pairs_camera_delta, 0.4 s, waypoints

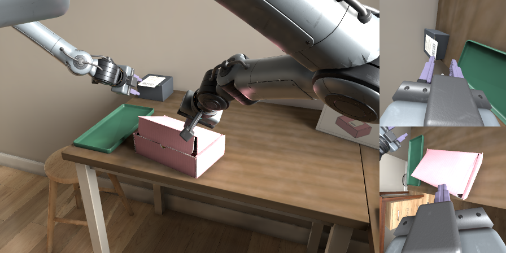R -1 -9 877, -28 32 91, 91 39 14, 0. L -199 -149 1235, 32 11 94, -18 98 -5, 40. Base. Camera 1289, -1 -88 -48

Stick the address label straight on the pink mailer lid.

R: position x=+26 y=+15 z=+11 rotation rx=-4.9 ry=+6.0 rz=+17.2 | L: position x=+8 y=+0 z=+56 rotation rx=+3.0 ry=-0.3 rz=-0.6 | base forward=+0 left=+0 turn_left=+0.0
